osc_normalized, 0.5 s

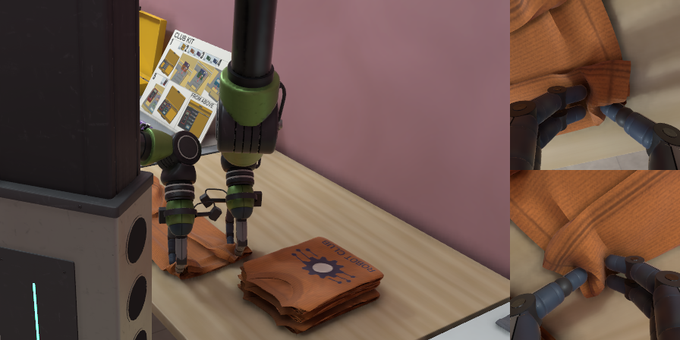R 403 -127 19, 3 1 -100, 90 43 3, 18, tips 0 -17 143, 12 19 145, -12 18 145. L 290 -34 19, 3 1 -100, -90 -43 -3, 13, tips 0 14 142, 12 -17 144, -12 -16 144. Base. Camera -877 -465 770, 89 22 -39, 26 -96 6

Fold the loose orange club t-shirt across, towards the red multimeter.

[-0.001, 0.006, -0.002, 0.000, 0.000, 0.000, 0.41, 0.000, -0.067, 0.012, 0.000, 0.046, 0.012, 0.000, 0.042, 0.009, 0.003, 0.006, -0.002, 0.000, 0.000, 0.000, 0.41, 0.000, 0.068, 0.015, 0.000, -0.059, 0.014, 0.000, -0.071, 0.015, 0.000, 0.000, 0.000]
